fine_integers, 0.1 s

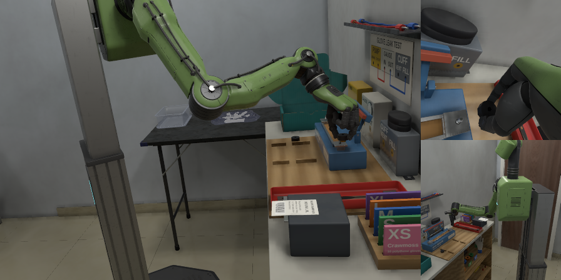R 475 -472 979, -1 -3 -100, 35 -94 3, 12, tips 15 27 124, 15 64 125, 6 44 65, -10 42 57. Base. Camera -188 -1217 1317, 34 89 -31, 91 -39 -12
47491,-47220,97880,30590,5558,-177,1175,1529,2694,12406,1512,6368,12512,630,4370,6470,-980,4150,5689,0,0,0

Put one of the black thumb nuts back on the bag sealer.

48588,-45176,99358,30640,6190,-2,0,1623,4197,12011,1709,5030,12057,624,4368,6393,-979,4210,5608,-11,0,-2
